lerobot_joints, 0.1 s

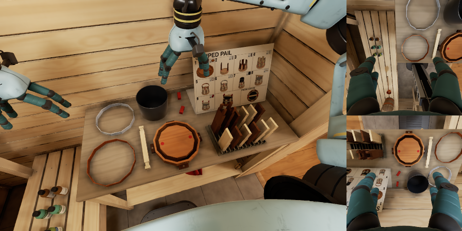R joints 120 38 -102 97 -66 94 147, 462 -142 1182, 0 0 -100, 0 100 0, 112, tips 19 -66 131, 19 66 131, -19 66 131, -19 -66 131. L joints 116 62 -100 110 106 -98 137, 434 265 1153, 0 0 -100, 0 -100 0, 112, tips 19 66 131, 19 -66 131, -19 -66 131, -19 66 131. Torso joints 772. Base. Head -15 54. Camera 124 -18 1461, 56 -15 -81, -26 -96 0
{"right_j1.pos": 120.0, "right_j2.pos": 38.2, "right_j3.pos": -102.2, "right_j4.pos": 97.3, "right_j5.pos": -66.1, "right_j6.pos": 94.0, "right_j7.pos": 147.5, "right_grip.pos": 100, "right_thumb_x.pos": 18.6, "right_thumb_y.pos": -65.8, "right_thumb_z.pos": 131.2, "right_index_x.pos": 18.6, "right_index_y.pos": 65.7, "right_index_z.pos": 131.2, "right_middle_x.pos": -18.6, "right_middle_y.pos": 65.7, "right_middle_z.pos": 131.2, "right_ring_x.pos": -18.6, "right_ring_y.pos": -65.7, "right_ring_z.pos": 131.2, "left_j1.pos": 116.2, "left_j2.pos": 62.4, "left_j3.pos": -100.1, "left_j4.pos": 109.6, "left_j5.pos": 105.9, "left_j6.pos": -98.4, "left_j7.pos": 137.3, "left_grip.pos": 100, "left_thumb_x.pos": 18.6, "left_thumb_y.pos": 66.1, "left_thumb_z.pos": 131.0, "left_index_x.pos": 18.6, "left_index_y.pos": -66.1, "left_index_z.pos": 131.0, "left_middle_x.pos": -18.6, "left_middle_y.pos": -66.1, "left_middle_z.pos": 131.0, "left_ring_x.pos": -18.6, "left_ring_y.pos": 66.1, "left_ring_z.pos": 131.0, "t1.pos": 771.5, "forward.pos": 0.0, "left.pos": 0.0, "turn_left.pos": 0.0, "pan.pos": -15.3, "tilt.pos": 54.3}

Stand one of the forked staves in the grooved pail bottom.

{"right_j1.pos": 119.9, "right_j2.pos": 39.3, "right_j3.pos": -102.4, "right_j4.pos": 98.3, "right_j5.pos": -66.4, "right_j6.pos": 93.7, "right_j7.pos": 147.3, "right_grip.pos": 92, "right_thumb_x.pos": 18.6, "right_thumb_y.pos": -54.9, "right_thumb_z.pos": 131.2, "right_index_x.pos": 18.6, "right_index_y.pos": 55.7, "right_index_z.pos": 131.2, "right_middle_x.pos": -18.6, "right_middle_y.pos": 55.7, "right_middle_z.pos": 131.2, "right_ring_x.pos": -18.6, "right_ring_y.pos": -55.7, "right_ring_z.pos": 131.2, "left_j1.pos": 116.3, "left_j2.pos": 62.4, "left_j3.pos": -100.1, "left_j4.pos": 109.6, "left_j5.pos": 105.9, "left_j6.pos": -98.4, "left_j7.pos": 137.3, "left_grip.pos": 100, "left_thumb_x.pos": 18.6, "left_thumb_y.pos": 66.1, "left_thumb_z.pos": 131.0, "left_index_x.pos": 18.6, "left_index_y.pos": -66.1, "left_index_z.pos": 131.0, "left_middle_x.pos": -18.6, "left_middle_y.pos": -66.1, "left_middle_z.pos": 131.0, "left_ring_x.pos": -18.6, "left_ring_y.pos": 66.1, "left_ring_z.pos": 131.0, "t1.pos": 771.5, "forward.pos": -0.1, "left.pos": -0.2, "turn_left.pos": 0.0, "pan.pos": -15.2, "tilt.pos": 54.3}
